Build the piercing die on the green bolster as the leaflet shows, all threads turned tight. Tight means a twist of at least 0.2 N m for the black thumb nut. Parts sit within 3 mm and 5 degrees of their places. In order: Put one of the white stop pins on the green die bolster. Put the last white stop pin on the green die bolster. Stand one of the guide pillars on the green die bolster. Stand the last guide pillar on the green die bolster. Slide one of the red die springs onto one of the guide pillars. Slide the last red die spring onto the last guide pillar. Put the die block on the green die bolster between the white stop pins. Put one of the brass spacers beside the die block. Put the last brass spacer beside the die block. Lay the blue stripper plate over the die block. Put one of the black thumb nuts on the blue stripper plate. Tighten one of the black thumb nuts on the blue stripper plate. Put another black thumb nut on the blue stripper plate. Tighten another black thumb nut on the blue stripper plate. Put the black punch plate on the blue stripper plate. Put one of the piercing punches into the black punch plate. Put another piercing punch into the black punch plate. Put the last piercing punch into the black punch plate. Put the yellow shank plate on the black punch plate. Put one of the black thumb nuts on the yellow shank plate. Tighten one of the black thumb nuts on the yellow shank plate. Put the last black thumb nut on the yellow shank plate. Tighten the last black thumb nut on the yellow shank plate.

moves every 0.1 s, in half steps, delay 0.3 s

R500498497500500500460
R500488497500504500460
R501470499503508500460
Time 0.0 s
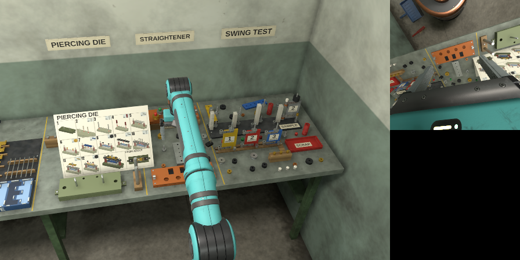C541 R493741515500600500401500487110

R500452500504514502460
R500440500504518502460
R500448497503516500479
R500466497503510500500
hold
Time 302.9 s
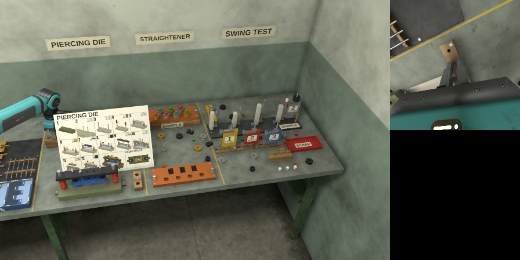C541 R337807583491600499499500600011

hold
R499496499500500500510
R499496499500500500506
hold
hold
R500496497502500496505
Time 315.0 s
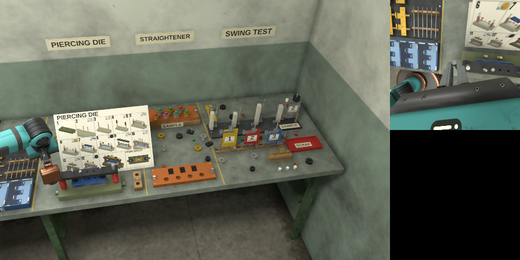C541 R358773509481593531587501548011

R616512516542498523500
R608522535542498523500
R585534543538498522500
R561540541534498518500
R532530528522500512500
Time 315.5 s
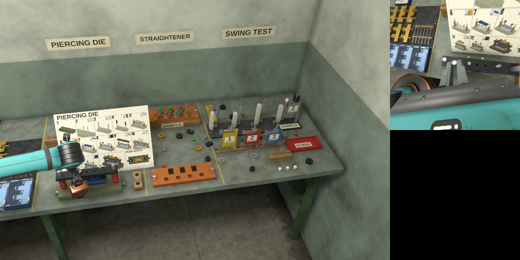C541 R382772506466576556586501550011

R512516513
R503504503
hold
hold
hold
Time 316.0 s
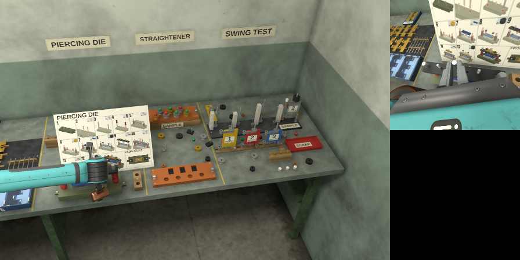C541 R394779513458558569586501552011

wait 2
R497498497
R497502497
R497506497
R499510499
R499512499
R499512499
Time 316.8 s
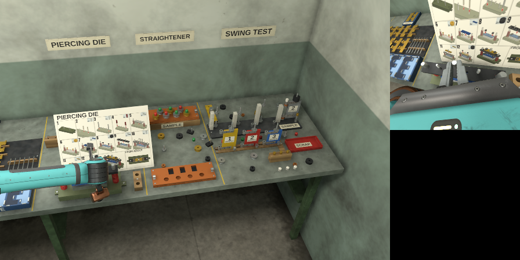C541 R394780513458558570586501551011

R497512497
R497512497
R499512499
R499512499
R499512499
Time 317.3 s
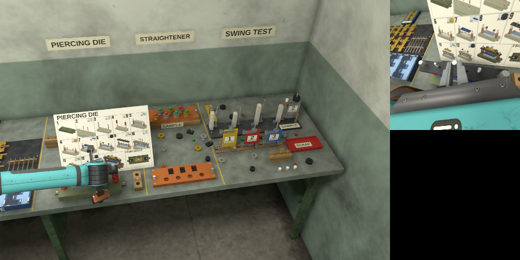C541 R394783513458558570586501551011

R497512497
R497512497
R500512497
R500512497
R500514497
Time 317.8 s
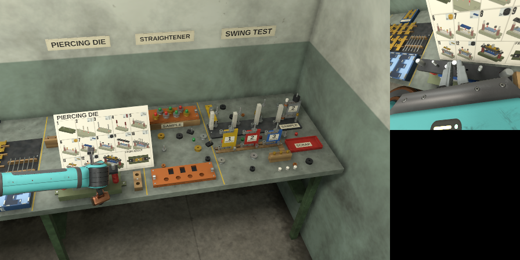C541 R394786513458558570586501551011

R499514499
R499514499
R499512499
R497508497
hold
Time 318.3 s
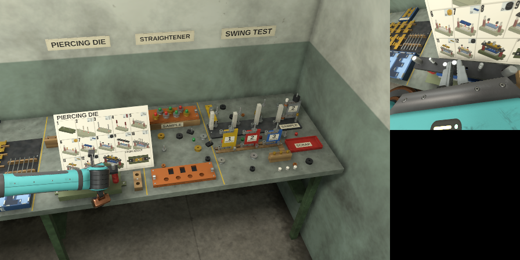C541 R394789513458558570586501551011

hold
hold
R499496499500498500510
R499496499500498500508
hold
hold
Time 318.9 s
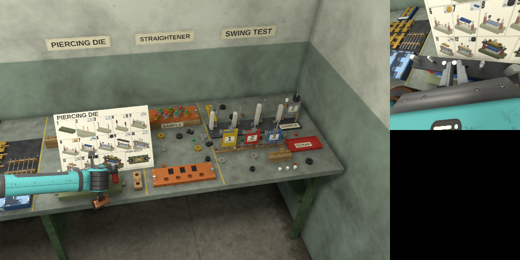C541 R394791513458558570586501551011

hold
R499484499
R500470497
R500468497
hold
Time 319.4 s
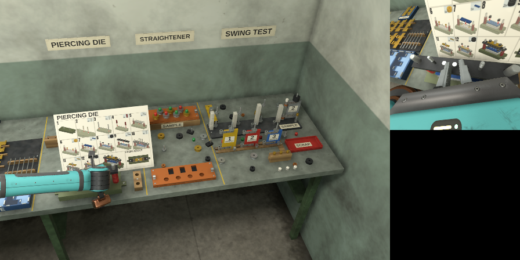C541 R394790513457558569585501552019

hold
R499494499500500500503
hold
hold
hold
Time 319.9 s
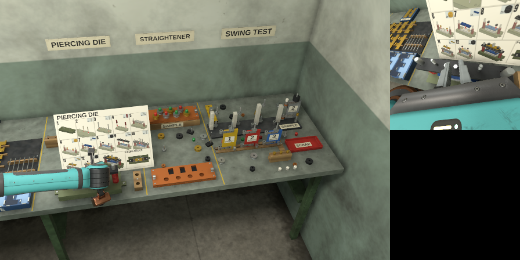C541 R395787513457558569585501552019

R497498497
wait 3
R480476491494492494500
R459454484487484490500
R432436482479476484500
R415434487475472480500
R404436501474468478500
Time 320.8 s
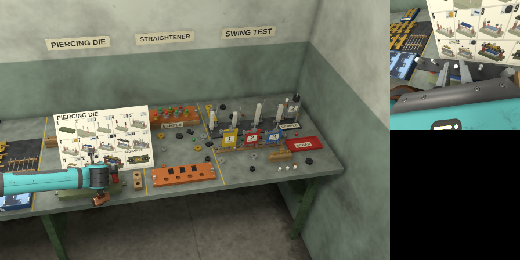C541 R394786513457559568585501553022

R401438512475466477500
R403442526474466475500
R406444538475466474506
R410446548477468473500
R413448556479468473500
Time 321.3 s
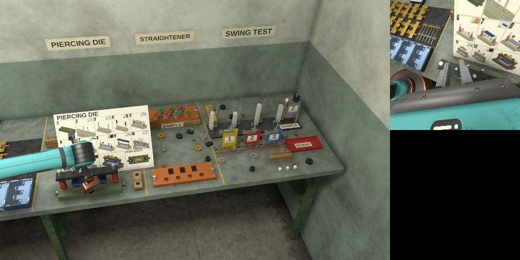C541 R378774512455574549573500568022

R417450563481468471500
R422454569482466470500
R428458578484466469500
R433462584486466469500
R436468589486468469500
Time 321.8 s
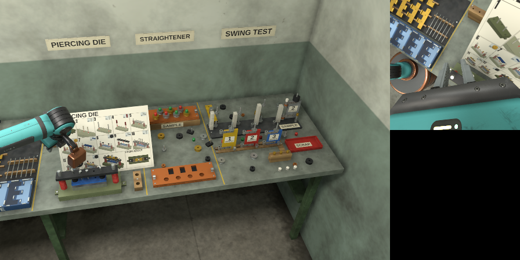C541 R360764522462589525556500583028

R441472595488468467500
R448480599489468466500
R454488605492468466500
R465502608492468466500
R472514610495468466500
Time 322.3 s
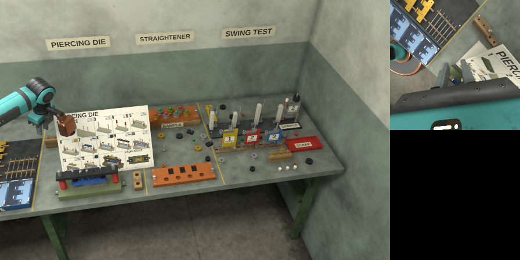C541 R347757540479598508535500594028

R484530610495468466500
R492546605498468466500
R505566598501474472500
R512584588500480480500
R518602574
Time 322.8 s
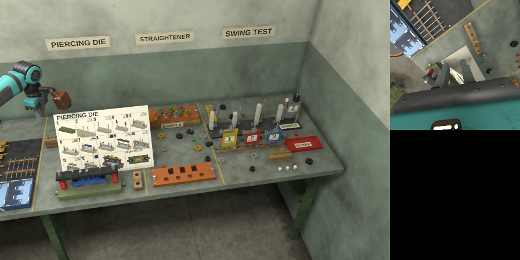C541 R340758562503600499512500599028

R523616561
R522624543
R518626530501500499500
R514616517
R508598509
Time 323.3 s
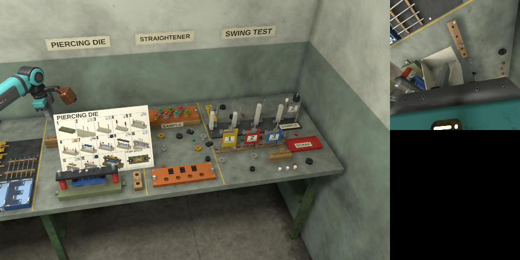C541 R343776580516599500499500600028

R503562503
hold
hold
R499500499
hold
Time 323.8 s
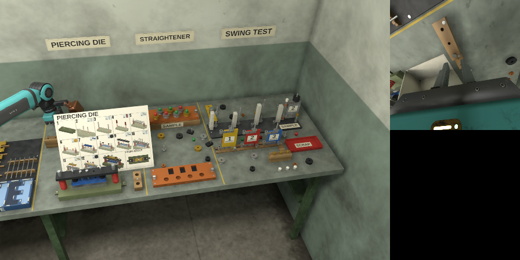C541 R346798584517599500499500600028

hold
hold
R499510499
R500524497
R500538497500500497500
R500538497
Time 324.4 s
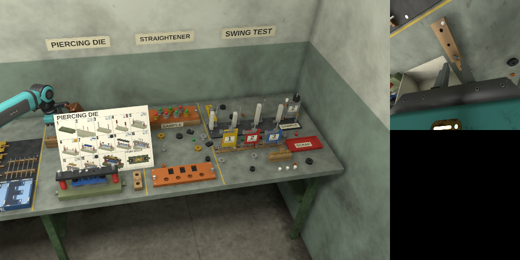C541 R346800584517599500499500600028

R499528499
R499516499
hold
hold
hold
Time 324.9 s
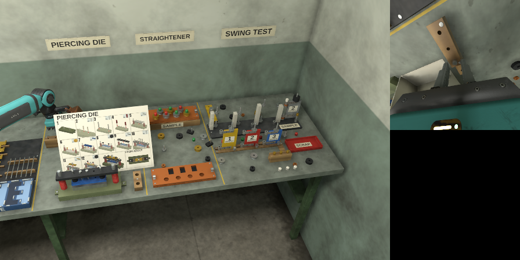C541 R346806584518598500499500600028

R499496499500500500472
hold
hold
hold
hold
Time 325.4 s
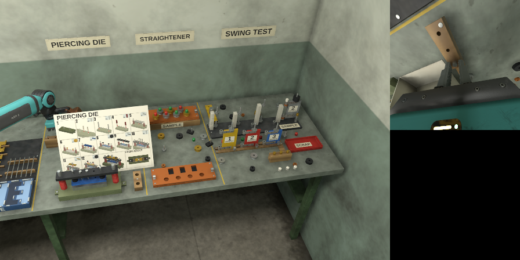C541 R346807584518598500499500600011

hold
R497472497
R497446497
R497424497
R499414499
R499410499
R496402496
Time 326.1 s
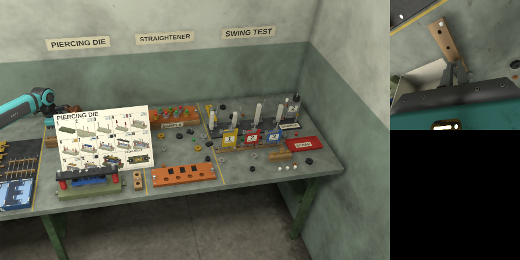C541 R346803584518598500499500600011

R489388486
R482374473
R476370451
R473374432
R478390408
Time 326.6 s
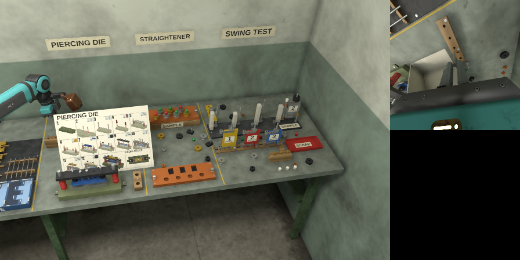C541 R345784584518598500499500600011

R490408388
R508432373
R525452365
R542472362
R554488365500498500500
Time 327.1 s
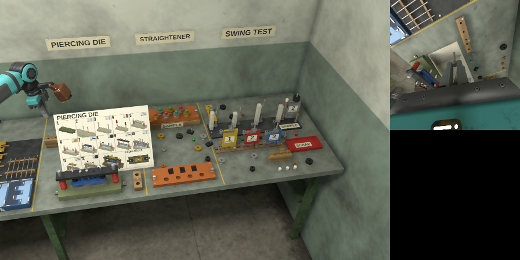C541 R342761568518598500499500600011

R568500371
R577510376
R587518383
R596524389
R602530399
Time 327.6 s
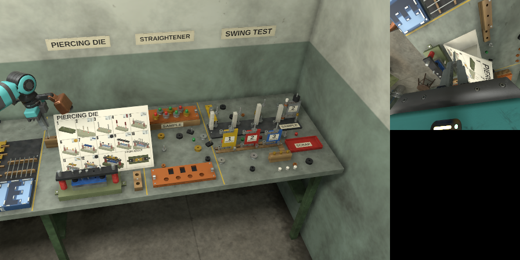C541 R352757541517599501498499600011

R609534409
R616538422
R622542436
R628548455
R626550473
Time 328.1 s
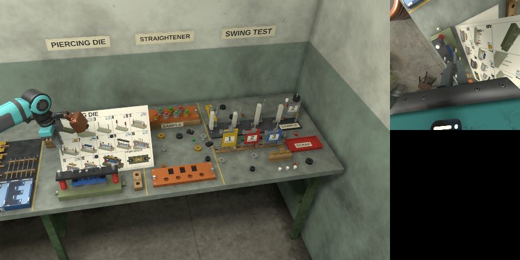C541 R372764520517599501498499600011

R610554494
R586550509
R552536511
hold
hold
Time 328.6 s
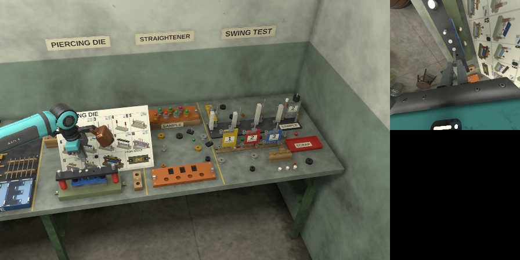C541 R397774514517599501498500600011

hold
hold
hold
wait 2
R497498497
R496502498
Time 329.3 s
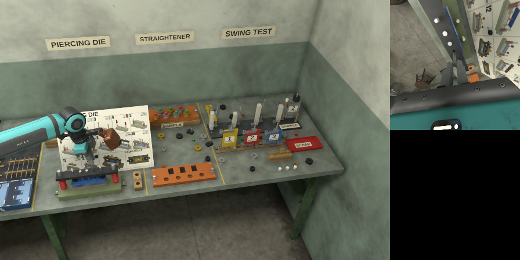C541 R402778515518598501498500600011

R496506498
R499510499
R499512499
R499512499
R499512499
R499512499
R497512497
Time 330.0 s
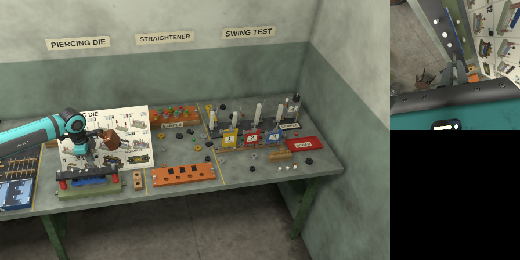C541 R402780515517598500498500600011

R497512497
R497512497
R499512499
R499512499
R499512499
